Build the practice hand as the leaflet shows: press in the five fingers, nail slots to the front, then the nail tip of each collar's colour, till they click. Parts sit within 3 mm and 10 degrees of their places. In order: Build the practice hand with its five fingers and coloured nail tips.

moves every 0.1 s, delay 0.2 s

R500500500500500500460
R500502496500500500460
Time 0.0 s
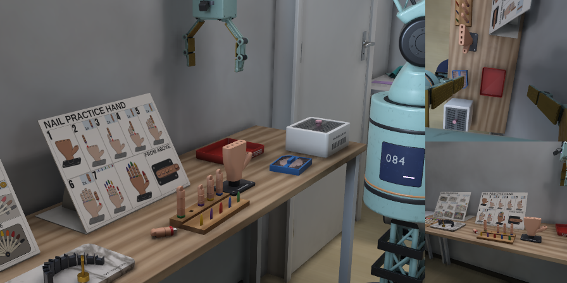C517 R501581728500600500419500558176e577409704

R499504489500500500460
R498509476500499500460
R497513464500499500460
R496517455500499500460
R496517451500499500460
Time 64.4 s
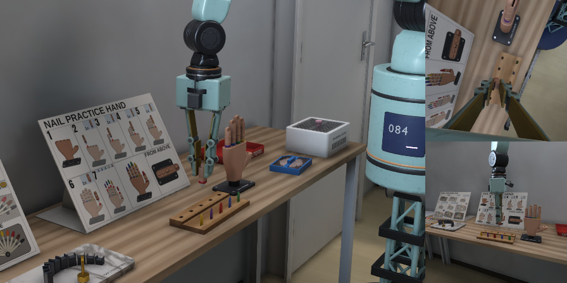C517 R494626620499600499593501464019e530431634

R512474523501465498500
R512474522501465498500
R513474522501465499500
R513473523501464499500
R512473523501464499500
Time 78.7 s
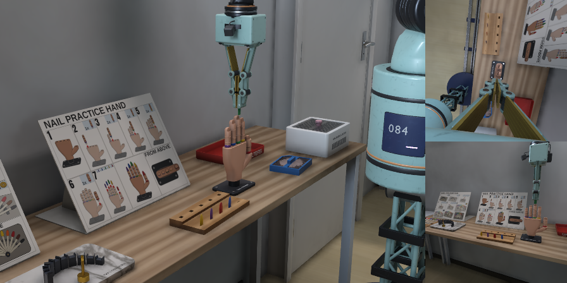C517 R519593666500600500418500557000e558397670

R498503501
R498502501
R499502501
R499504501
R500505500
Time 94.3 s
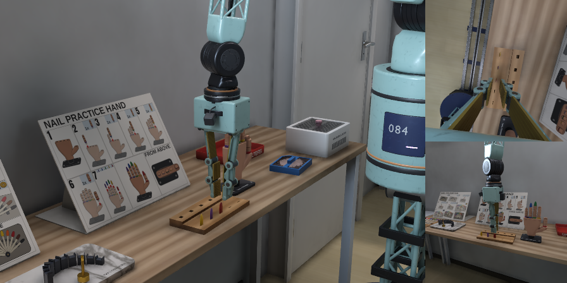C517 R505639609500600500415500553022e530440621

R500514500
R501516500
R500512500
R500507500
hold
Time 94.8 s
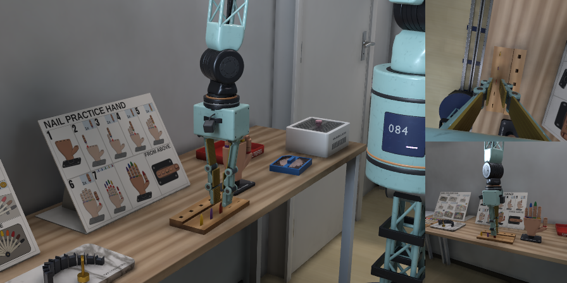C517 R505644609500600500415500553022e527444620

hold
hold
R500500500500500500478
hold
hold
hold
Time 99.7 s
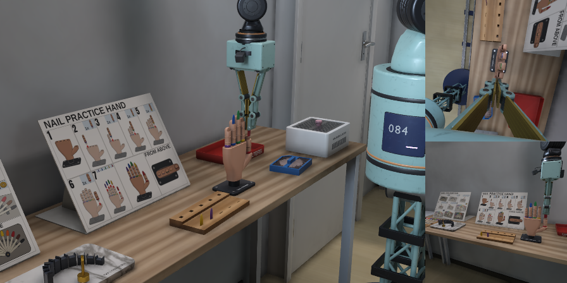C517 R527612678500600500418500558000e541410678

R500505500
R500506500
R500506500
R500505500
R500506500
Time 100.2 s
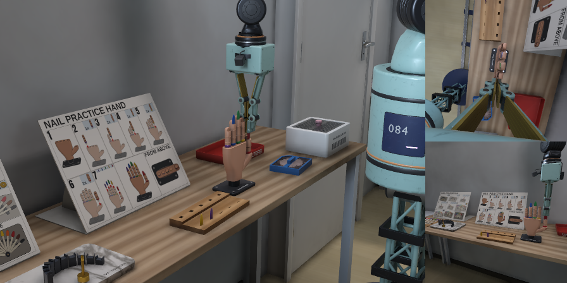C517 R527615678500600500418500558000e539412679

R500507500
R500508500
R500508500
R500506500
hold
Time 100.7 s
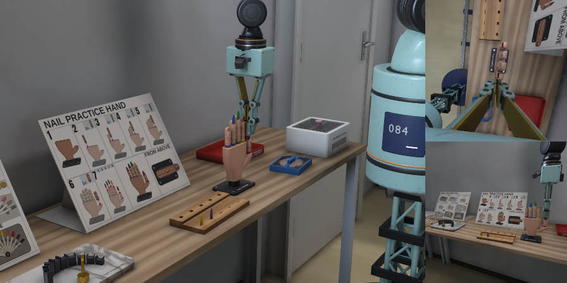C517 R527617678500600500418500558000e536414679

R500504500
R500501500
hold
R500501500
hold
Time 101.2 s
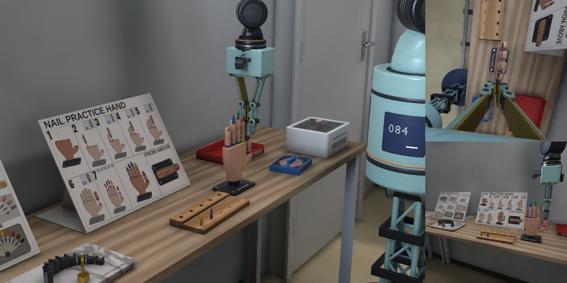C517 R527617678500600500418500558000e536415679

hold
R500501500500500500516
hold
hold
hold
hold
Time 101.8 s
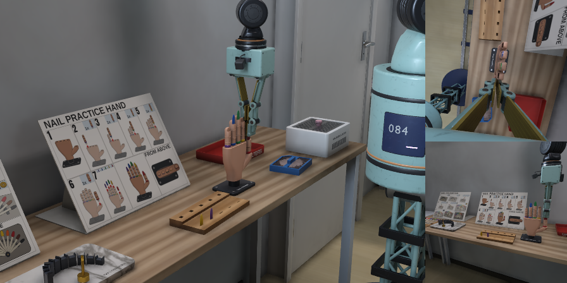C517 R527617678500600500418500558010e536415679

hold
R500492500
R500482500
R500467500
R499458498
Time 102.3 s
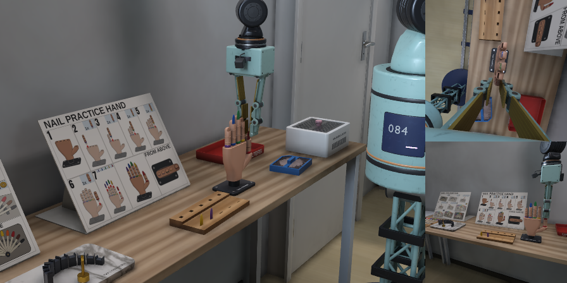C517 R527615678500600500418500558022e537414679

R498454492
R494457483
R489468471500499499500
R486481460
R483497453500499499500
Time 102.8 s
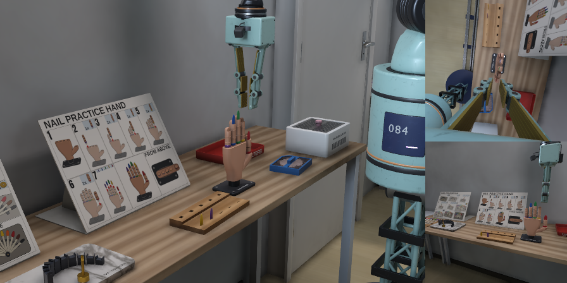C517 R525593673499600500418499558022e558396676

R483509452
R484520453499499500500
R484526454
R485530455498499501500
R485531456
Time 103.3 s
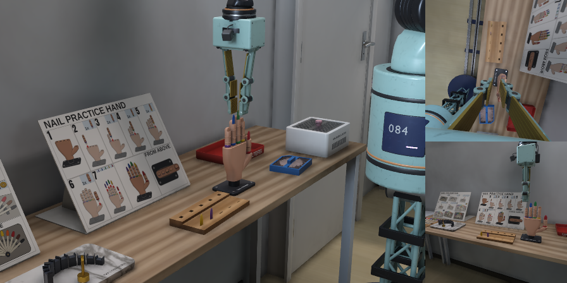C517 R517595649500600502417499556022e557398659

R485531456498498501500
R485532456
R486533456
R486532456
R485531456498499501500
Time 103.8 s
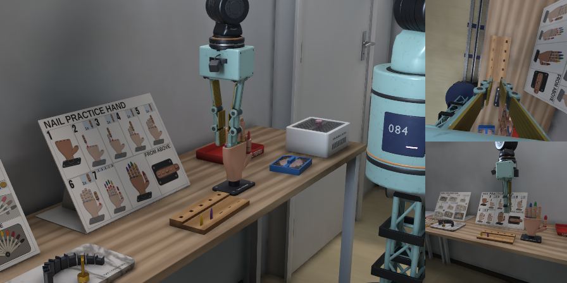C517 R508612626501600502416499555022e545414640

R485531457
R487532460497499501500
R489532464
R492530476
R496528486
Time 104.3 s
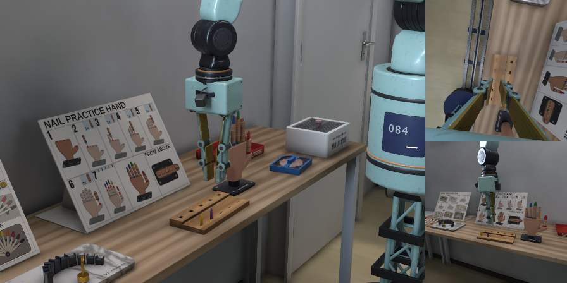C517 R500628604501600502416500554022e536431623

R499521494
R500514498
hold
hold
R500500500
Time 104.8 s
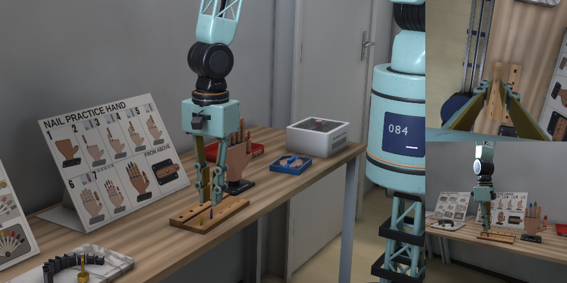C517 R499639599500600500416500554022e531442616

hold
hold
R500504500
R500509500
R500514500
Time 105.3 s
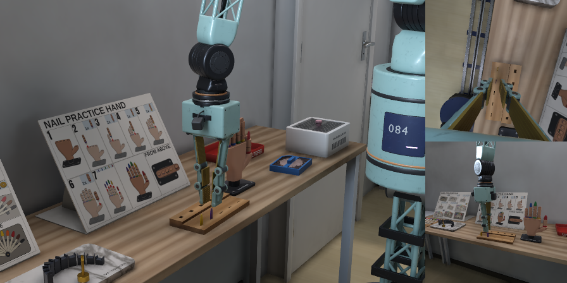C517 R499639599500600500416500554022e530442616

R500515500
R500512500
R500507500
R500502500
R500501500
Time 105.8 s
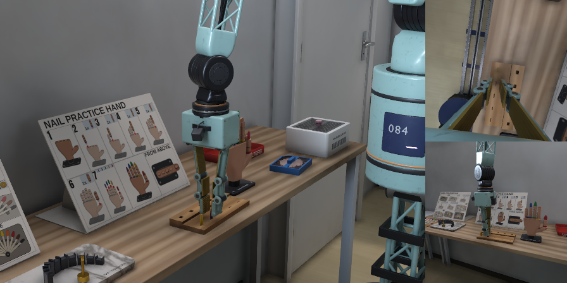C517 R499646599500600500416500554022e528448615

hold
R500500500500499500478
hold
hold
hold
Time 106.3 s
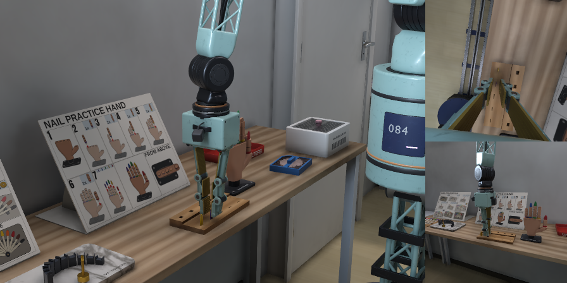C517 R499646599500600500415500553014e527448614

hold
hold
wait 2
R500497500
R500492500
R501482501
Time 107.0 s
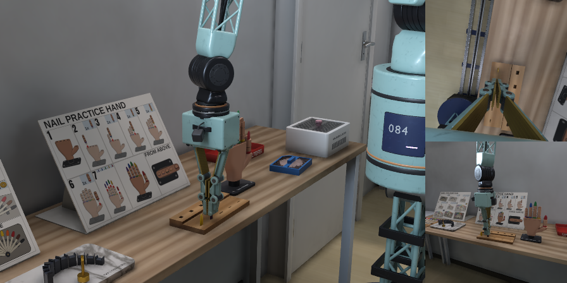C517 R499646599500600500415500553000e527448614

R501473503
R502466509
R503462517501501499500
R506463527
R508466534501501499500
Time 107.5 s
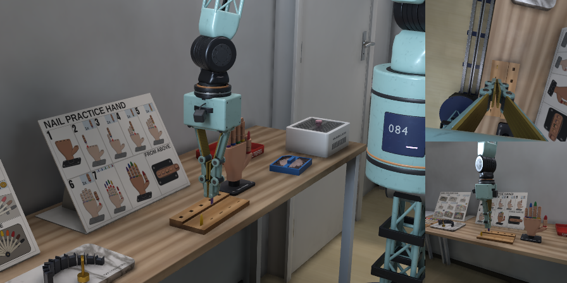C517 R499633601499600499415500553000e532438618

R509467538
R509467539501501499500
R509468539
R508468539501501498500
R509467539501502498500
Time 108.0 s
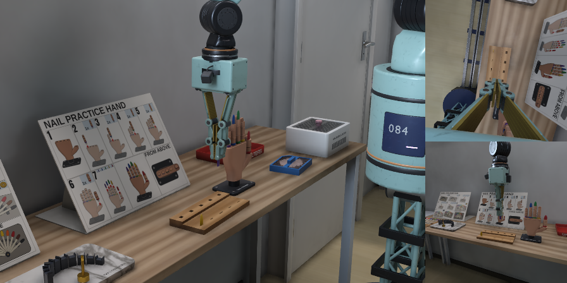C517 R503614620498600499416499555000e540420634

R509467540
R509468540502501499500
R509469539
R508473537502501499500
R508480534
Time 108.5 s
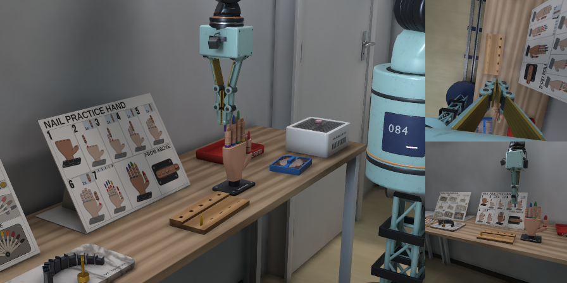C517 R508597641499600498417500556000e551404653

R505496525
R503510516
R501520507
R501521502
R500516500
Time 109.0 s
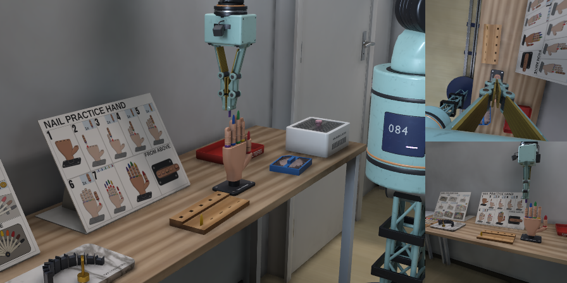C517 R511593655500600499418500557000e556398664

R500510500
hold
R500501500
R500500500500501500500
hold
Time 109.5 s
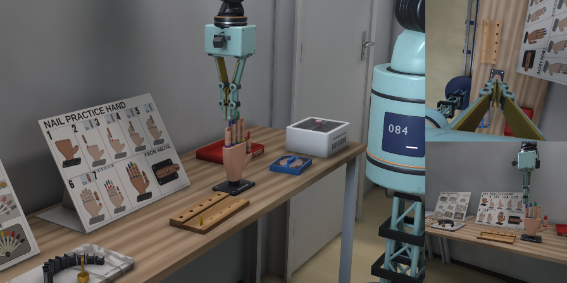C517 R511599655500600500418500557000e550403662

hold
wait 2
R499501501
R499503501
R498503501
R498502501
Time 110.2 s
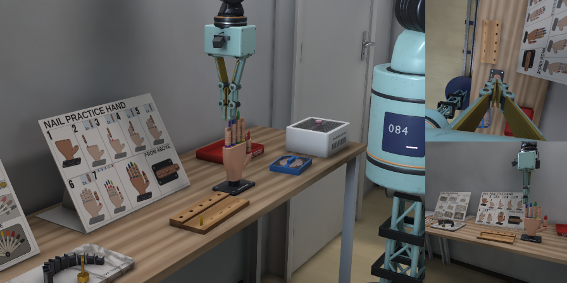C517 R511599655500600500418500558000e550403662

R499503501
R499505501
R500505500
R500505500
R500505500
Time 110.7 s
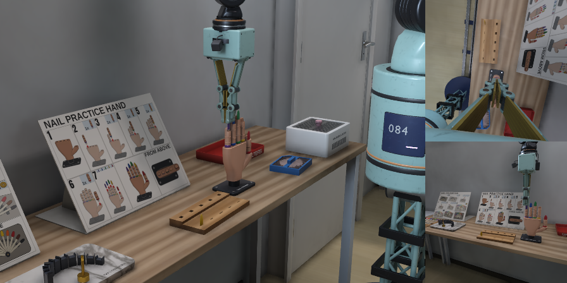C517 R511602656500600500418500558000e548405662

R500506500
R500506500
R500507500
R500508500
R500508500
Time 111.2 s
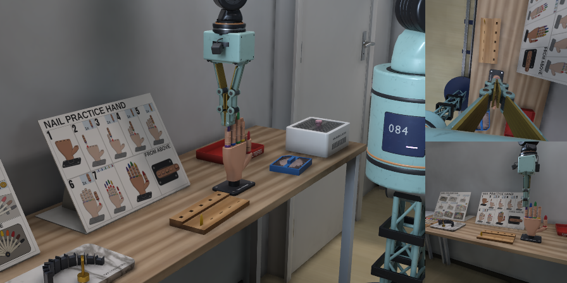C517 R511603656500600500418500558000e547406662

R500506500
R500504500
R500502500
R500501500
R500500500
hold
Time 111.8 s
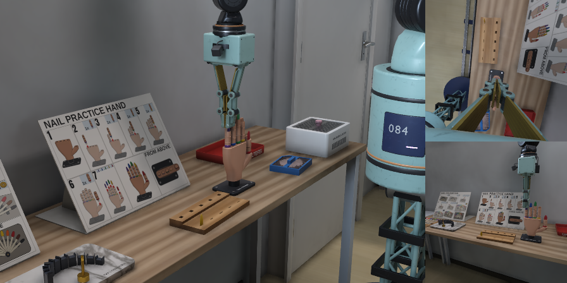C517 R511605656500600500418500558000e545407662

hold
R500500500500500500516
hold
hold
hold
hold
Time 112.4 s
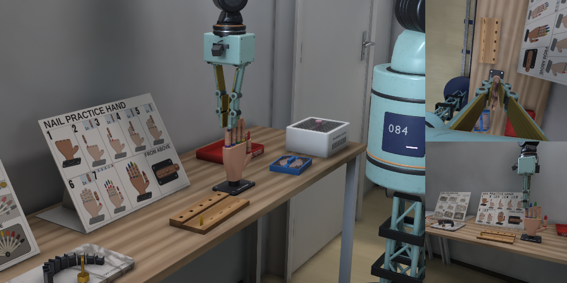C517 R511605656500600500418500558021e546407662

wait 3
R500493500
R500485499
R500476496
R497475491
R494486480500499499500
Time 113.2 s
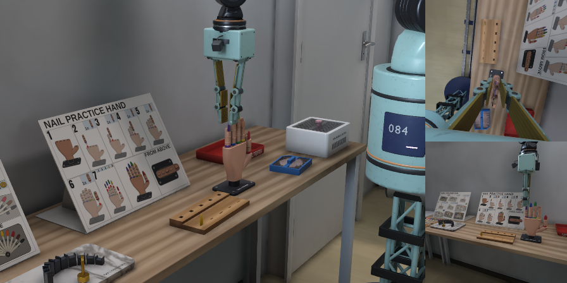C517 R511600655500600500418500558022e548405662

R492503469
R489518460
R489525458500499500500
R489528457
R489528456499499501500
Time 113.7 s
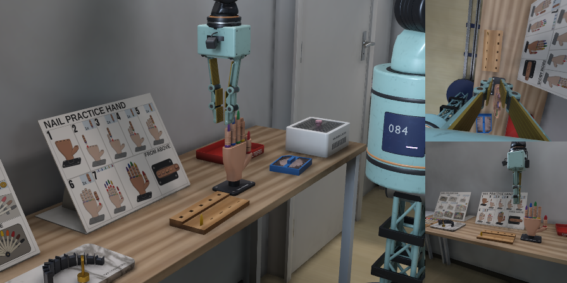C517 R507599641501600501418500557022e551404654

R489527456498498501500
R489527456
R489528456498499501500
R489528455
R489528456498499501500
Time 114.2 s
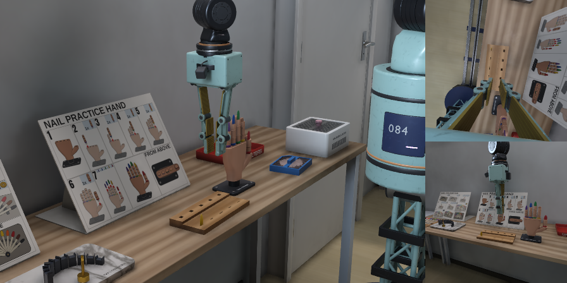C517 R501614618501600502416500555022e541419636

R489528457
R490528461498499501500
R491528467
R494527478
R497525487
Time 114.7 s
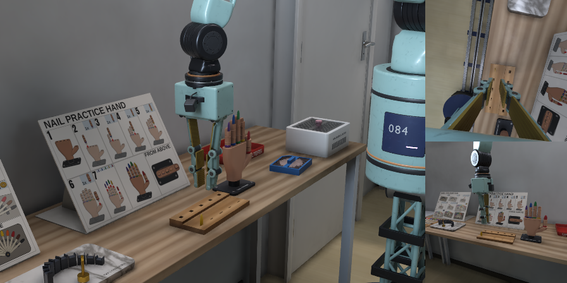C517 R495629596501600502416500553022e535434618

R499519495
R500512499
R501505501
hold
hold
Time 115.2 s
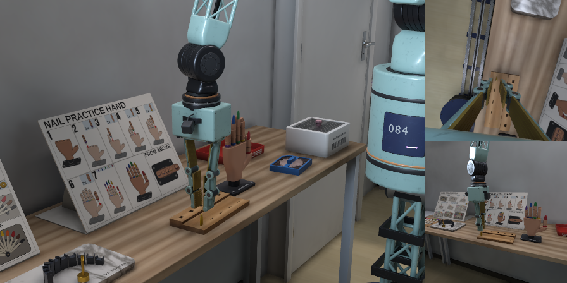C517 R494639591501600501415500553022e531445612

hold
hold
R500504500
R500509500
R499514500
R499516500
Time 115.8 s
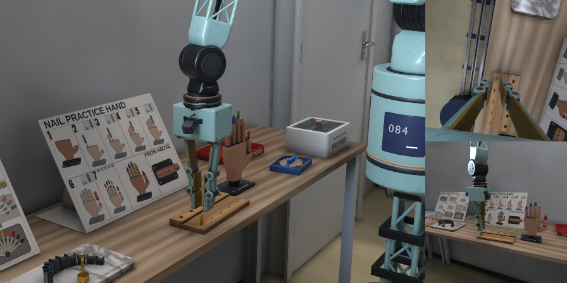C517 R494640591500600500416500554022e531445612

R500512499
R500507500500499501500
R500502500
hold
hold
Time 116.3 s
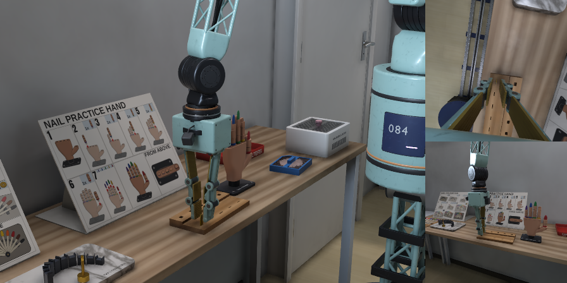C517 R493646591500600500415500553022e528450610

R501500500500500500478
hold
R500500500
hold
hold
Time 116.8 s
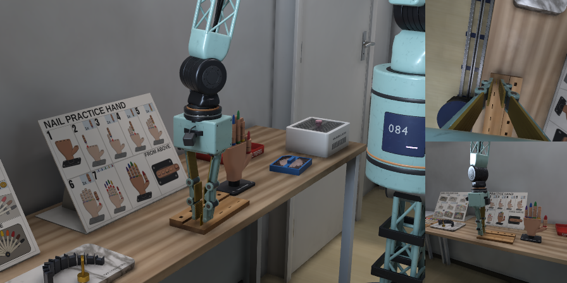C517 R494646591500600500415500553012e528450610

hold
hold
hold
R500497500
R500492500
R500482501
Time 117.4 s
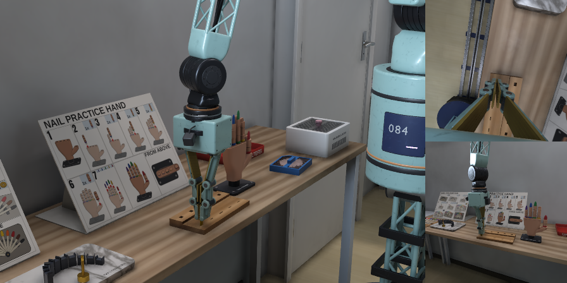C517 R493646591500600500415500553000e528450610

R501473503
R504465510
R507463519500501499500
R510465529
R513468536
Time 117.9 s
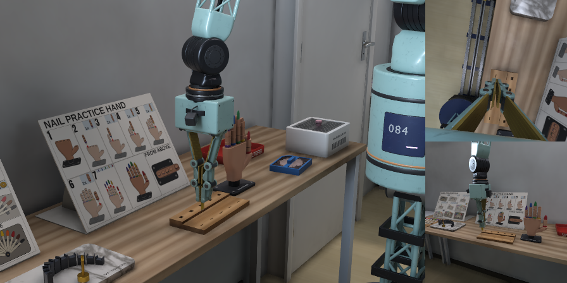C517 R495633594499600500415499553000e533440614

R515470540
R515470541502501498500
R515470541
R515471541502501498500
R516471541
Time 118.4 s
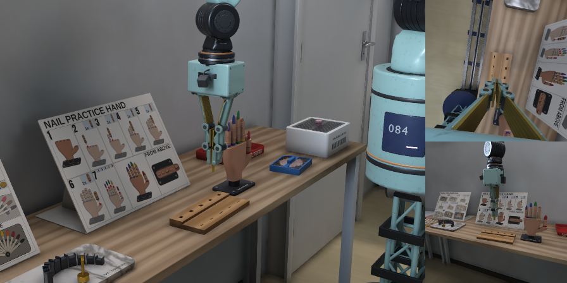C517 R502616613499600499416499554000e540422630

R516470541
R515470541502501499500
R515470541
R515471541501501498500
R515471541
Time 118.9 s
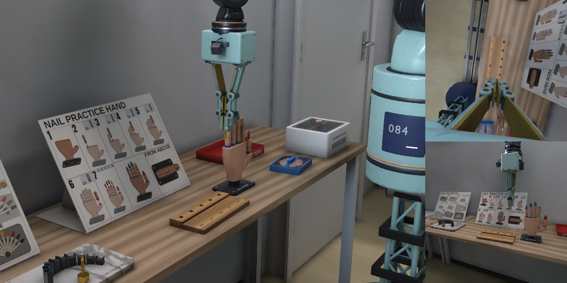C517 R510599635498600499417499555000e551406648

R515473542502501498500
R516478543502501499500
R516487544502501499500
R515496543
R512508535
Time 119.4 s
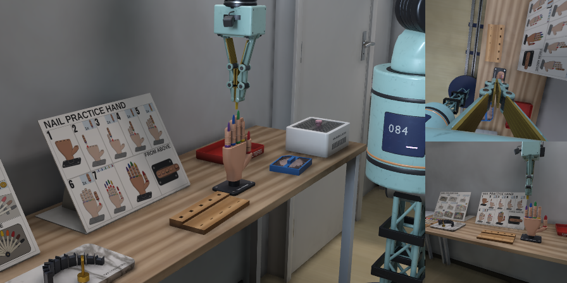C517 R518585658499600498417500556000e564393665

R509517524
R504522512
R501522504
R500517500
R500510500
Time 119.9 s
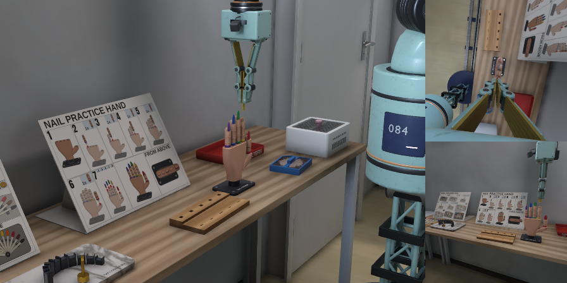C517 R523592672500600499418500557000e561394675

R501504500
hold
R500500500500501500500
hold
hold
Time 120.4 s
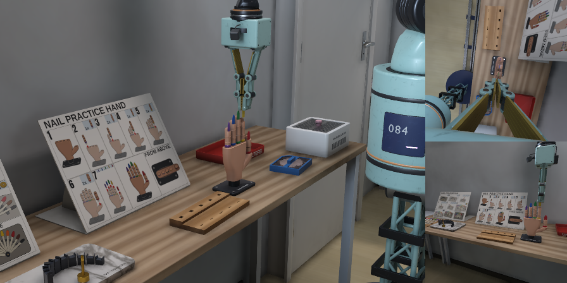C517 R523596671500600500418500557000e556398674

hold
R500501500
R500503501
R499504501
R498502502
R499502501
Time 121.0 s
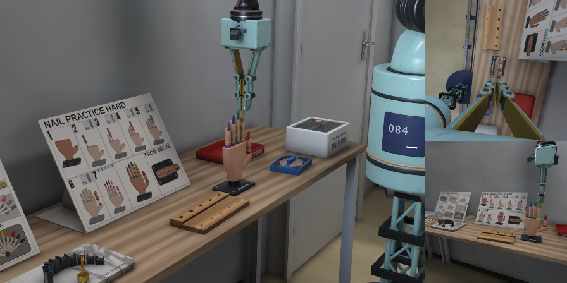C517 R523596672500600500418500557000e556398674

R500504500
R500505500
R500505500
R500505500
R500506500
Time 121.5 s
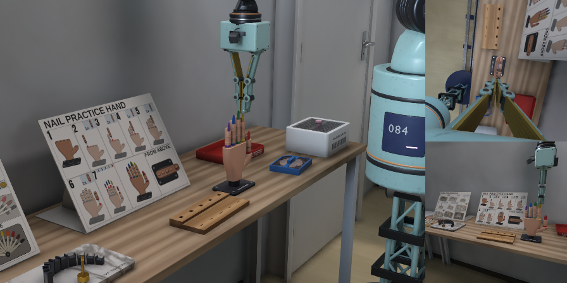C517 R522598672500600500418500557000e554400674

R500506500
R500507500
R500507500
R500508500
R500506500
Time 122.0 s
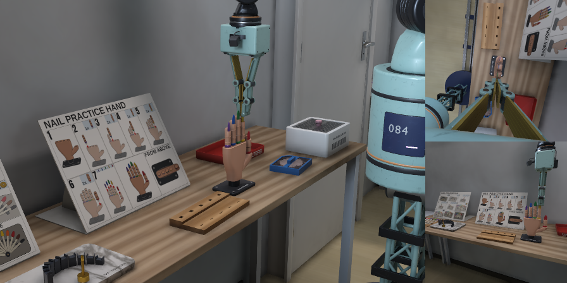C517 R522601672500600500418500557000e551401674

hold
R500503500
R500501500
R500500500
hold
hold
R500500500500500500516
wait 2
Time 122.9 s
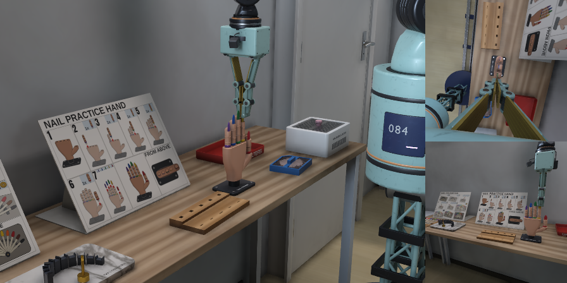C517 R522601672500600500418500557000e550402674

hold
hold
hold
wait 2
R500497500
R500492500
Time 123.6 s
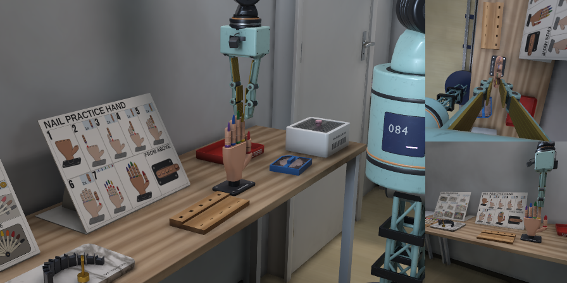C517 R522601672500600500418500557022e550402674

R500483500
R500474500
R500465500
R500460500
R500460500
